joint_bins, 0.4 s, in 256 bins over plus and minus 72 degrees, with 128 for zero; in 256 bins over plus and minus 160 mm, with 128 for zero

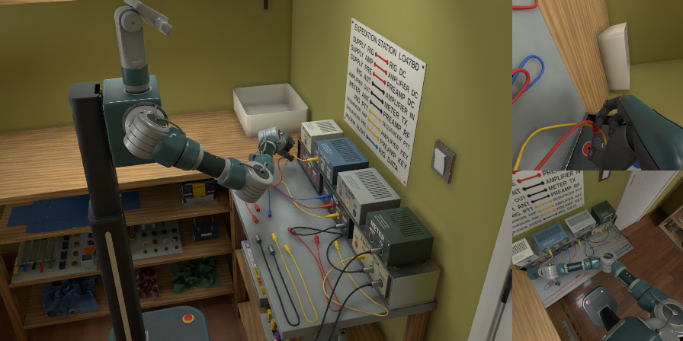R joints 56 4 -78 76 32 -39 -23, 594 233 72, 64 3 -77, 1 100 4, 2, tips 17 36 106, 22 59 109, 6 46 62, -10 44 55, -22 42 50. Torso joints 728. Base. Camera 72 -1411 1031, 19 84 -51, 97 -23 -1

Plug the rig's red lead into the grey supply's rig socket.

128 127 128 124 130 130 127 0 128 127 128 128 128 128 128 128 128 128 128 129 128 128 128 128 128 128 128
